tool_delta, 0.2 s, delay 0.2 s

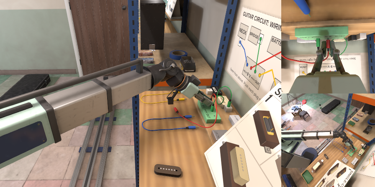R 266 448 660, 79 62 1, -1 0 100, 11. Base. Camera 510, -1 53 85, 100 1 0

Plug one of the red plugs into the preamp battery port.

R509500507500501500489 B500500500
